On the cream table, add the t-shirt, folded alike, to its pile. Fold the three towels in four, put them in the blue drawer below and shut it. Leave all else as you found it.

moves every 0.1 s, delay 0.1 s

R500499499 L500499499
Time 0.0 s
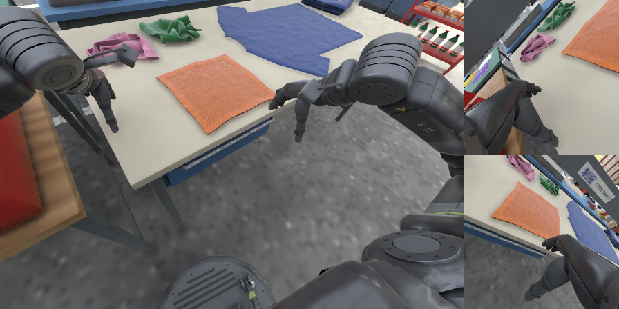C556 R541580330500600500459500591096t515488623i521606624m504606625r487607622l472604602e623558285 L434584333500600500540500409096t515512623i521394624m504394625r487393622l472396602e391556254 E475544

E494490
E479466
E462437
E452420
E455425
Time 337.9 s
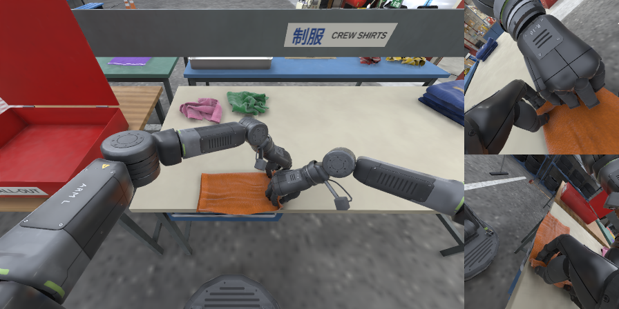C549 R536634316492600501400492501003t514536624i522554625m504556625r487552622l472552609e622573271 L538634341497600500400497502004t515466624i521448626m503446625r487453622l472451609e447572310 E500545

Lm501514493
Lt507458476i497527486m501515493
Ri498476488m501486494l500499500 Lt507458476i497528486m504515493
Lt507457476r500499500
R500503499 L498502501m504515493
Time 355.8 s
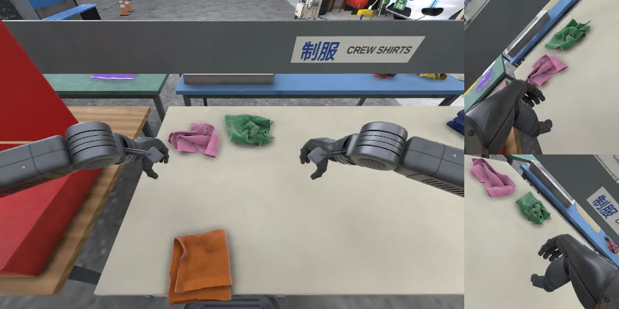C549 R557608331500600500482500598042t515518624i521575625m504576625r487576621l472577609e628560264 L445608332500600500481500402043t515482624i521424625m504424625r488424621l472422609e371561269 E500545

R470501525502485499500t500503500i500497500m500497500 L495500516
R466502527502483499500t501513497i500492499m500495499 L494500518500499500500
R466502526502482500500t499493501i500502500m500500501 L494500517500499500500
R465503525502482500500 L494500517500499500500
R464503524502483500500i500504501 L495500517500499500500
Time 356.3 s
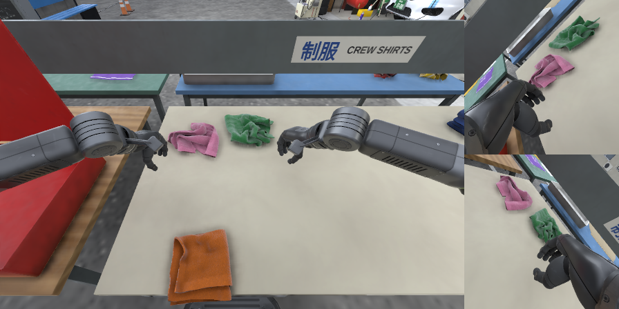C549 R540609345501600503453498588027t516528623i521568625m504571625r487573621l472574609e617563281 L442608341500600500483500401043t515482624i521424625m504424625r488424621l472422609e373561271 E500545

R463504523502483499500e473502528 L495500517500499500500
R462505522502483499500e471501527 L495500517501498500500
R462505520502483500500e470502525 L495500517
R462505519503483500500 L496500517500499500500
R461506519503483499500 L496501517500499500500
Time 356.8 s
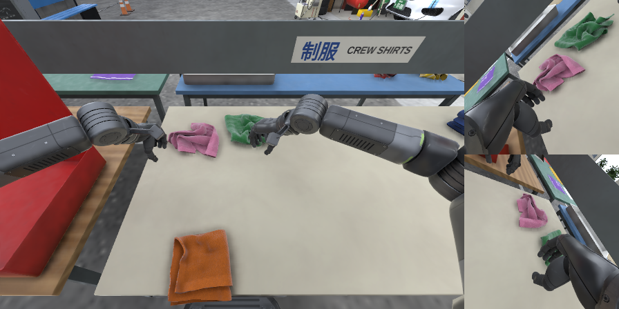C549 R521612357500600506428496570035t515522624i521571626m504572626r487573621l472574609e602565295 L439609350500600500485500401043t515482624i521424625m504424625r488424621l472422609e375562275 E500545

R460507518503483499500 L496501517500498500500
R459509517502484499500 L496503517
R457510517503484499500 L496504518501498500500
R457512516503484499500 L497505517
R456513515503484499500 L497506517500498501500
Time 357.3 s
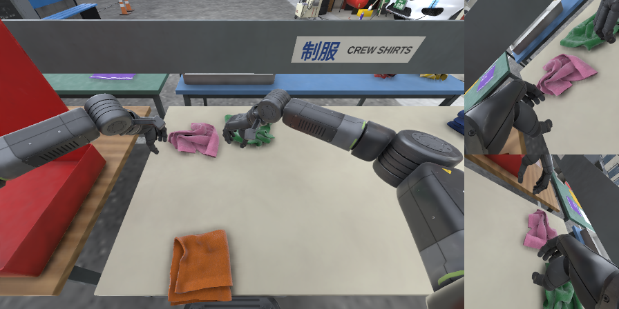C549 R499617367501600510411496545035t515522624i521571626m504572626r487573621l472574609e579569305 L437611360500600500488500401043t515482624i521424625m504424625r488424621l472422609e379564279 E500545

R456514514503484498500 L497506518e508501510
R456514514503485498500 L497507517501498500500e508500510
R464512511502488499500 L498505514
R475508507502491499500 L499504509
R488504503502495500500 L501501505
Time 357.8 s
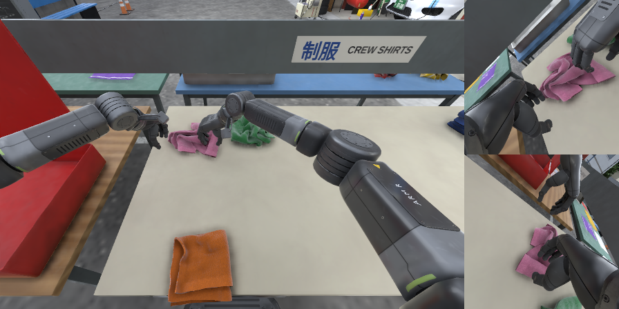C549 R479624374500599512403498522035t515522624i521571626m504572626r487573621l472574609e556572308 L436615368500600500490500400043t515482624i521424625m504424625r488424621l472422609e382564283 E500545

R497500500501498500500
hold
R501498499
hold
R501500499
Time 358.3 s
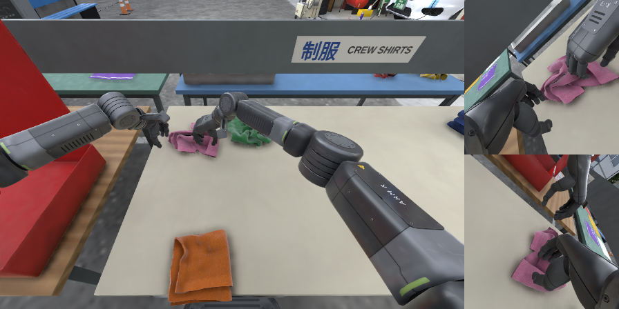C549 R475625375500599514402498518035t515522624i521571626m504572626r487573621l472574609e550572308 L436615370500600500490500400043t515482624i521424625m504424625r488424621l472422609e383564284 E500545

R501503499
R502506498
R502509498
R502512498
R501513497
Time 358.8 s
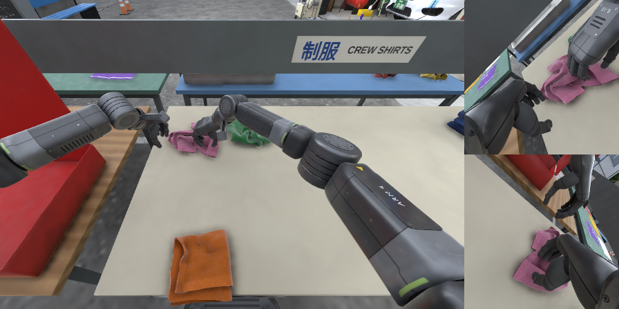C549 R476629375500599514402498518035t515522624i521571626m504572626r487573621l472574609e549574308 L436615370500600500490500400043t515482624i521424625m504424625r488424621l472422609e383564284 E500545

R501511497
R501507498
R501504499
R501501499
Rt500500501
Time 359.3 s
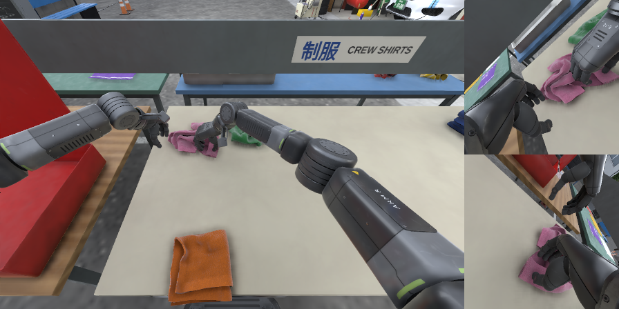C549 R476633374500599514402498518034t515522624i521571626m504572626r487573621l472574609e549576307 L436615370500600500490500400043t515482624i521424625m504424625r488424621l472422609e383564284 E500545

hold
hold
R502500498t500503500i500497500m500496499r500497500l500497500
R503500498t500506500i500494500m500494500r500495500l500495500
Rl500495500
R503500499t501505500i500494500m500495500r500495500l500495500
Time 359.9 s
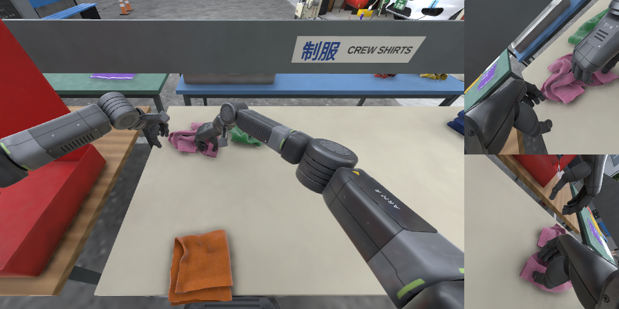C549 R476633374500599514402498518025t514526625i521566626m504567626r487568621l472570609e549576307 L436615370500600500490500400043t515482624i521424625m504424625r488424621l472422609e383564284 E500545

R503500499t501505500i500494500m500494500r500495500l500495500
R504500498t501505500i500494500m500494500r500495500l500495500
R504500498t500505500i500494500m500494500r500495500l500495500
Rt500506500i500494500m500494500r500495500l500495500e502498501
R503500498t500506500i500493500m500494500r500495500l500495500
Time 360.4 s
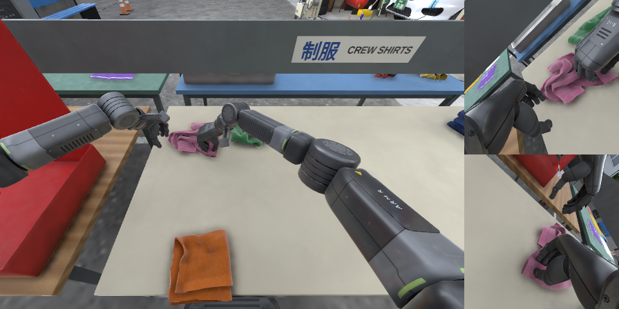C549 R477633374500599514402498518012t514532625i521559626m504559626r487561622l472562609e551576307 L436615370500600500490500400043t515482624i521424625m504424625r488424621l472422609e383564284 E500545

Rt501507499i500493499m500494499r500495500l500495500
R504501499t501508499i500492499m500493499r500495500l500495500
Rt501504499i500492498m500493499r500495500l500495500
R504500499i500492498m500494499r500494500l500495500
R504500499t501503499i499496499r500494500l500494500
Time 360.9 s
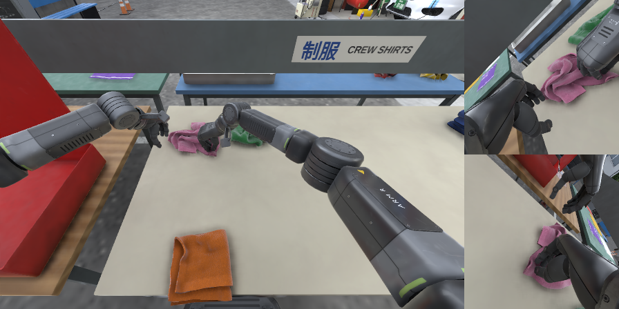C549 R478633374500599514402498518002t514535625i522552626m504551626r487554622l472555609e552576307 L436615370500600500490500400043t515482624i521424625m504424625r488424621l472422609e383564284 E500545

Rt503521493i498489496m500496497r500493500l500494500
Rt506537483i497481491m501492495
Rt508547473i497474486m501488493
hold
hold
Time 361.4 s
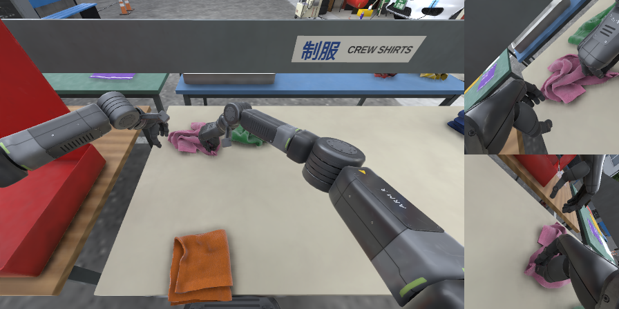C549 R479633374500599514402498518000t513538625i522551626m507551625r487547622l472549609e553576307 L436615370500600500490500400043t515482624i521424625m504424625r488424621l472422609e383564284 E500545

hold
R501496498t508544473
R502491498
R504485498
R506481498
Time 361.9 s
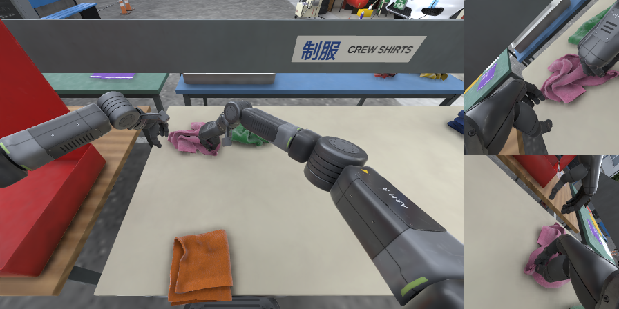C549 R479630373500599514402498518000t513538624i522551626m508551625r487547622l472549609e555575308 L436615369500600500490500400043t515482624i521424625m504424625r488424621l472422609e383564283 E500545

R508481497500502500500
R510484497498504501500
R513487497497505501500
R515488498497505501500
R518489498497506500500
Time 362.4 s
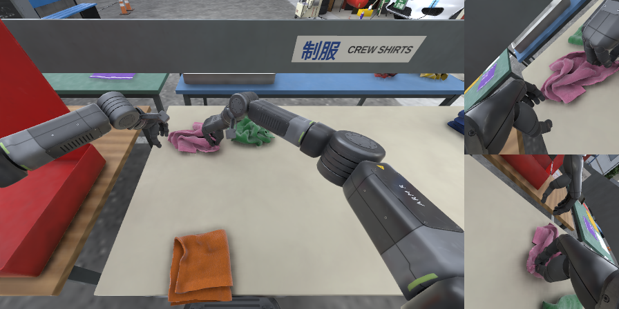C549 R484623373500599511403498524000t513538624i522551626m508551625r487547622l472549609e562572308 L436615370500600500490500400043t515482624i521424625m504424625r488424621l472422609e383564284 E500545

R519490497497506501500
R517493497498505501500e516495499
R514496497498503500500
R508497498
hold
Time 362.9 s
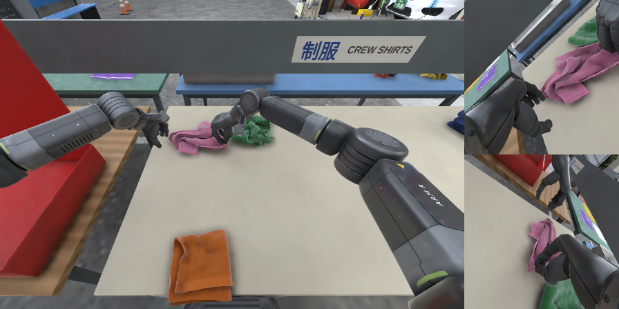C549 R492620372501600507405498531000t513538624i522551626m508551625r487547622l472549609e569570308 L435615370500600500490500400043t515482624i521424625m504424625r488424621l472422609e383564284 E500545

hold
hold
hold
L507499499t500498500i500503500m500502500r500502500l500504500
L513500500501501500500t500496500m500501500r500504500
L519502500501502500500t501481497i500510498m500504499
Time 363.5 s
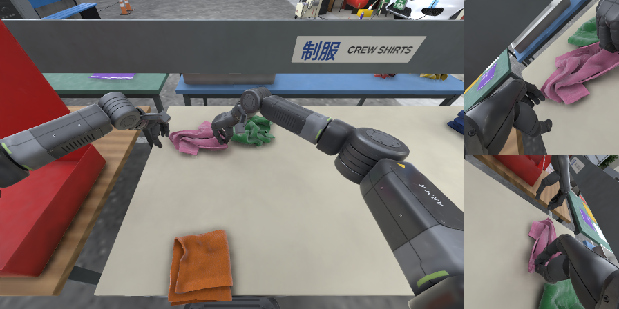C549 R492620372501600507405499531000t513538624i522551626m508551625r487547622l472549609e569570308 L437615370500600500490500400042t515482624i521426625m504425625r488425621l472424609e383564284 E500545

L523503500502502500500t500497500i500502500m500503500
L524505501503502500500t501489498i500507499m500504500
L523507501503502500500t499507502i500497501m500501501
L522509501502502500500
L521510501502503500500
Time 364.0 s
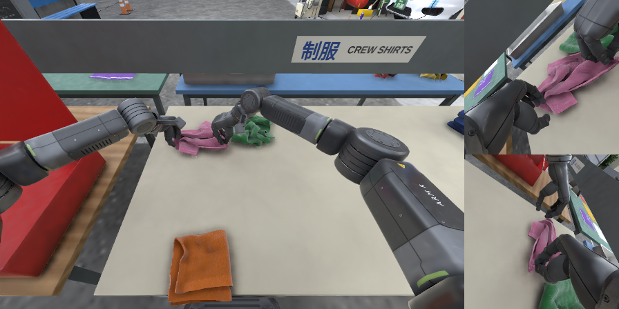C549 R492620372501600507405499531000t513538624i522551626m508551625r487547622l472549609e569570308 L449619371501600504486504401031t515475624i521430625m504428625r488428621l472426609e389568289 E500545

L519511501502502500500t500503500
L518512501502502500500
L517514502501502500500
L516517502
L511519501e509507505
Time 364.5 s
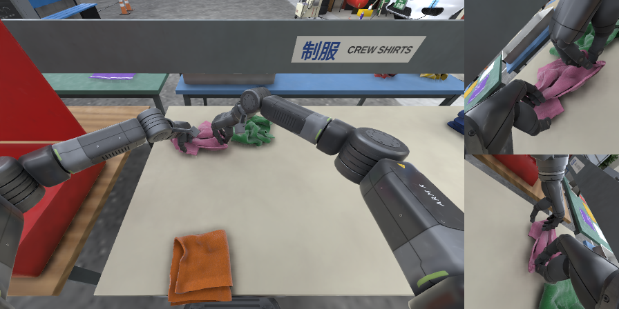C549 R492620372501600507405499531000t513538624i522551626m508551625r487547622l472549609e569570308 L458627372501600506483506402034t515478624i521429625m504428625r488428621l472426609e394573292 E500545

L506520500500501500500
L502516500
L501513499
hold
L500504498500500500500
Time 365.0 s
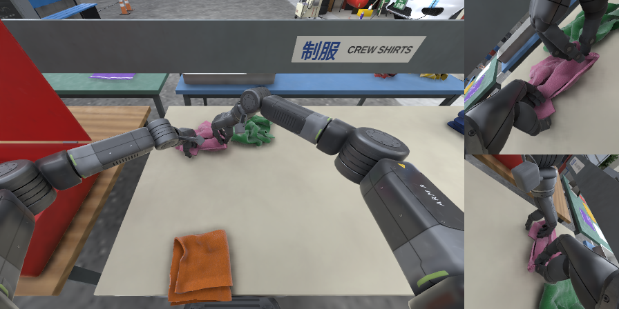C549 R492620372501600507405498531000t513538624i522551626m508551625r487547622l472549609e569570308 L459634373501600507482507402034t515478624i521429625m504429625r488428621l472426609e396576293 E500545

hold
Li500499500r500499501
hold
Lt500495500i500504500m500505500r500504500l500506500
L501503500r500505500
L501503501m500505500r500505500l500505500
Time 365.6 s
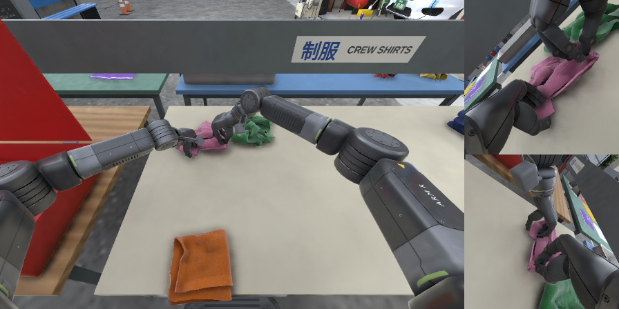C549 R492620372501600507405498531000t513538624i522551626m508551625r487547622l472549609e569570308 L459634373501600508482508402028t515475624i521432625m504431625r487431621l472430609e396576293 E500545

L501503501t500496500i500504500m500505500r500505500l500505500
L501503500t500496500i500503500m500505500r500505500l500505500
L501503500t500496500i500503500m500505500r500505500l500505500
L500503500t500496500i500503501m500505500r500505500l500505500
L500503500t500496500m500505500r500505500l500505500
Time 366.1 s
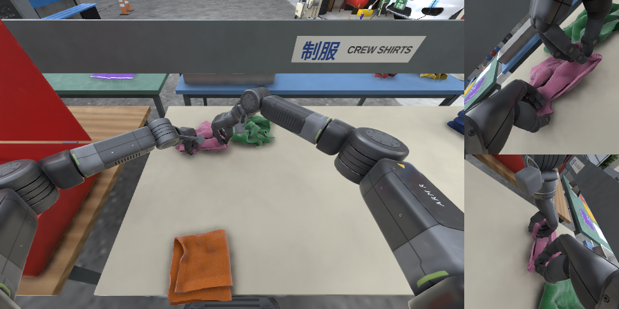C549 R492620372501600507405498531000t513538624i522551626m508551625r487547622l472549609e569570308 L460634375501600508482508402016t515469624i521438625m504438625r487438621l472437609e397576293 E500545

L501503501t500496500i500503501m500505500r500505500l500505500
L501504501t500495500i500505500m500505500r500505500l500505500
L500504500t500495500i500505500m500505500r500505500l501505500
L500504500t500495500i500505500m500505500r500505500l501505500
L500504500t499495500i500505500m500505500r500505500l500505500
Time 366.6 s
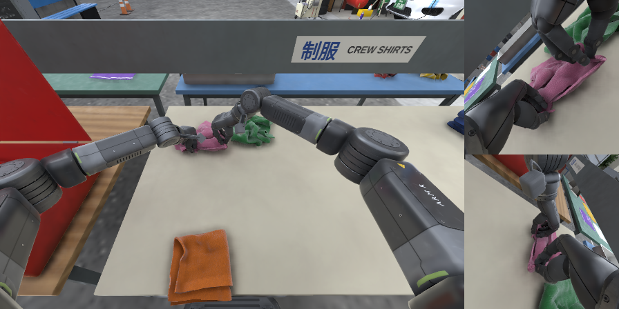C549 R492620372501600507405498531000t513538624i522551626m508551625r487547622l472549609e569570308 L460634376501600508482508402005t516464625i521445625m504444625r487445621l472444609e398576294 E500545

L500504500t499494500i500505500m500505500r500505500l500505500
L500504500t500493500i500505500m500505500r500505500l500505500
L500504499t500491499i500506499m500506500r500505500
Lt501488496i500506498m501503499
Lt503470487i499514494m501508496
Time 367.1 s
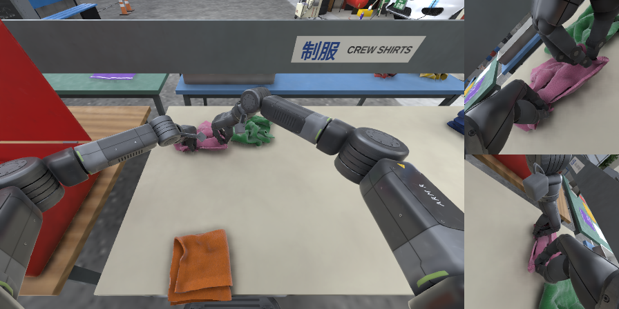C549 R492620372501600507405498531000t513538624i522551626m508551625r487547622l472549609e569570308 L460634377501600508482508402000t515462626i521451625m503449626r487452622l472451609e399576295 E500545

Lt506456475i497522489m502512493
Lt507454471i497525486m501514492
hold
hold
Lm498514492
R501499499500501501500
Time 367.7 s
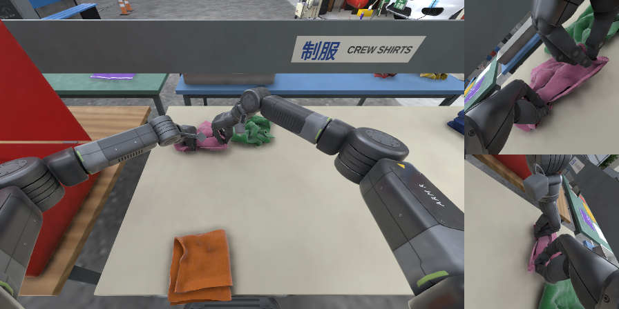C549 R492620372501600507405498531000t513538624i522551626m508551625r487547622l472549609e569570308 L460634377501600507482508402000t515458625i521452625m507449626r487453622l472452609e399576295 E500545

R503498499500502501500 L499501497
R505498498500504500500 L498497496
R507498496499506500500 L498491494
R509497494499507500500 L498486493
R511496493499508501500 L499483492t509459474
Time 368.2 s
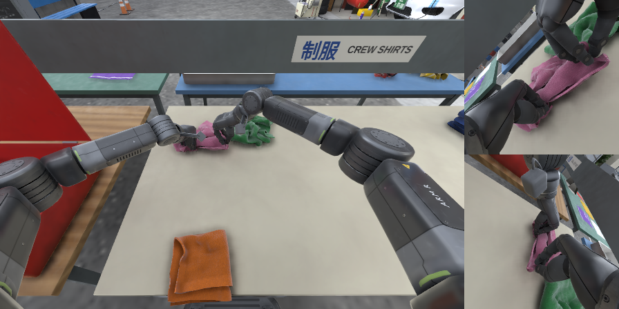C549 R494620371500600506407498537000t513538624i522550625m508551625r487547622l472549609e573569307 L460632375501600507482507402000t513454623i521452625m504448626r487453622l472452609e397575293 E500545

R513496493499508501500 L499482492
R513497493499508500500 L499483491
R513497493499508500500 L499484489
R513496493499508500500 L498485487
R514496492499508501500 L498486487e492491496
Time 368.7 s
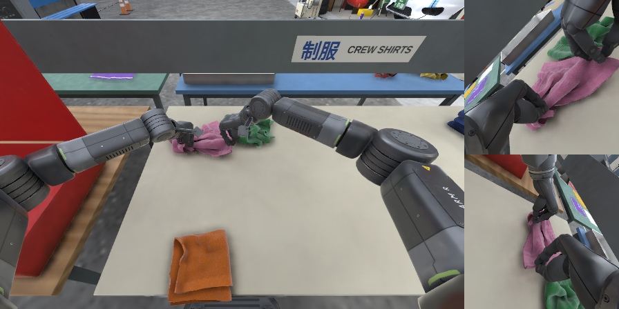C549 R500618368500600504414498550000t512539624i522550625m508551625r487547622l472549609e582568305 L459624371501600507482507402000t513453623i521452625m504448626r487453622l472452609e393571291 E500545

R512497493499507501500 L499488489
R509498495499505500500 L499492492
R505499497 L500495495
hold
hold
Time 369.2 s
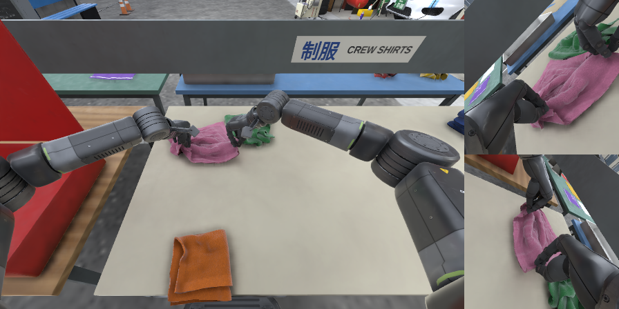C549 R504618365500600503418498558000t512539624i522549625m508551625r487547622l472549609e586568303 L458620367501600507482507402000t513453623i521453625m504448626r487453622l472452609e390569290 E500545

hold
L500499499
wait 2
R505494497e505494499 L501494497500503500500
R511489495500499500500 L502488495499506500500
R517482493500498500500 L504480492499510501500
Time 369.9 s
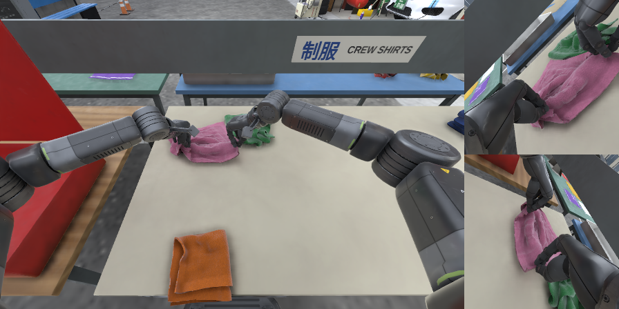C549 R505617365500600503418499558000t512539624i522549625m508551625r487547622l472549609e588566302 L458618366501600506479507402000t513453623i521453625m504448626r487453622l472452609e390568290 E500545

R521478491499497500500 L506475489498514501500
R523475489499497500500 L506472487498516501500
R522475488498497500500 L505472487497515501500t509460474
R519474489498497500500 L505472487497515501500
R517474488499497500500 L505472487497515501500
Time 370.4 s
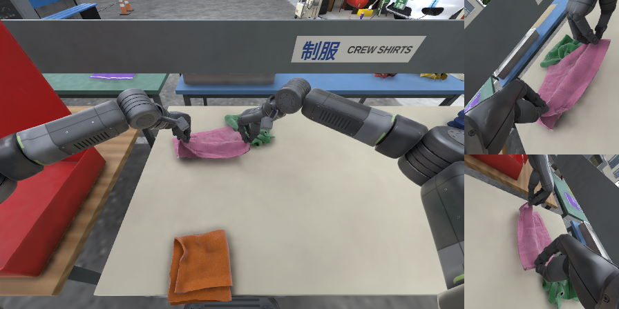C549 R515605360500600501416499553000t512539624i522549625m508551625r487547622l472549609e597561298 L460606361501600502456502410000t513451623i522453625m504447627r487453622l472452609e387561289 E500545

R516473487499497500500 L505471486498515501500
R515472487 L505470486499513500500e497485499
R513472486e513485492 L505471485499511500500
R512472485 L505471485499510500500
R512471485 L506470484500510500500
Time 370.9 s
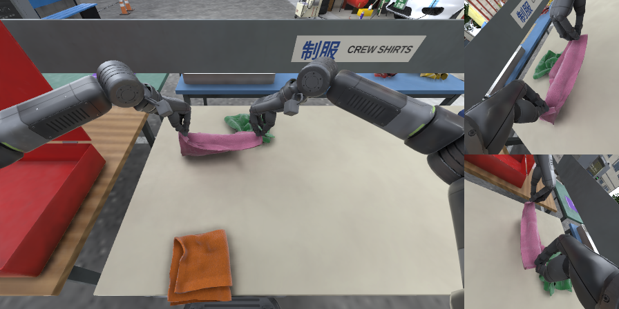C549 R523592354500600500414500551000t512539624i522549625m508551625r487547622l472549609e605554294 L462591354500600500436500423000t513450622i522453625m504447627r487453622l472452609e385554288 E500545

R511470485 L506470484500510500500
R510470484 L505470484500510500500
R510470483 L505469484500510500500
R509469483 L506469483500510500500
R508468482 L506469483500510500500
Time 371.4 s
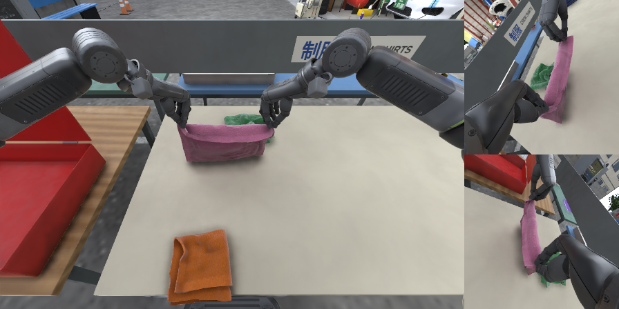C549 R528577346500600500414500551000t512539624i522549625m508551625r487547622l472549609e610549289 L465576346500600500423500436000t513450622i522453625m504447627r487453622l472452609e385549288 E500545

R507467482 L506468482499510500500
R506468482e505483493 L505469483499510500500
R504474485 L504474485500508500500
R503480488 L503480489500506500500
R501490493 L502491493
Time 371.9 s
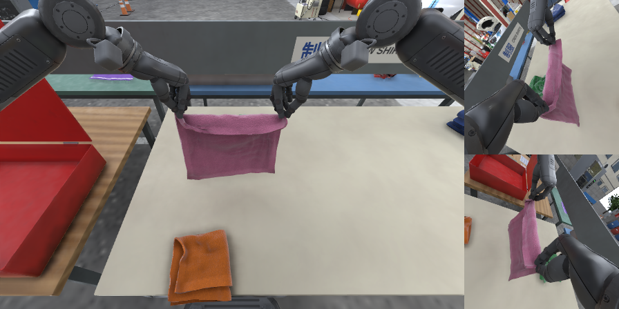C549 R531563338500600501414500551000t512539624i522549625m508551625r487547622l472549609e612543287 L468563339500600500414500448000t513450622i522453625m504447627r487453622l472452609e386545289 E500545

hold
L500499499
hold
hold
hold
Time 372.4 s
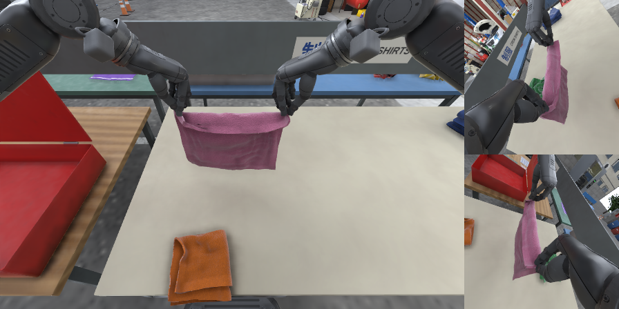C549 R531561337500600500414500551000t512539624i522549625m508551625r487547622l472549609e612542286 L468561337500600500413500451000t513450622i522453625m504447627r487453622l472452609e387544289 E500545

hold
L499499499
hold
hold
hold
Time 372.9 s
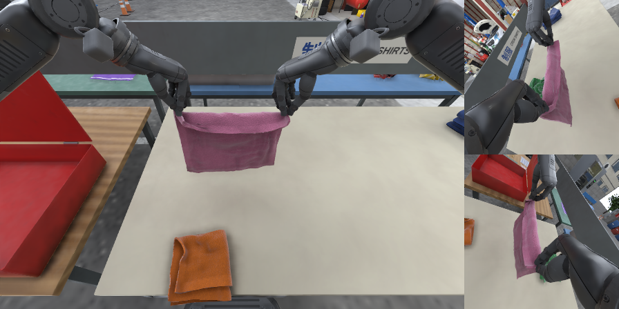C549 R531561337500600500414500551000t512539624i522549625m508551625r487547622l472549609e612542286 L468561337500600500413500451000t513450622i522453625m504447627r487453622l472452609e387544289 E500545

hold
hold
hold
hold
hold
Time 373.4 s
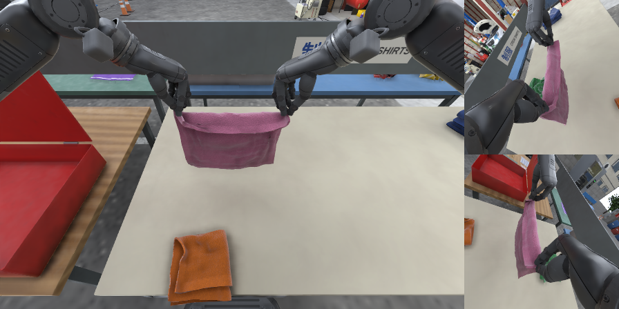C549 R531561337500600500414500551000t512539624i522549625m508551625r487547622l472549609e612542286 L468561337500600500413500451000t513450622i522453625m504447627r487453622l472452609e387544289 E500545

hold
hold
hold
hold
hold
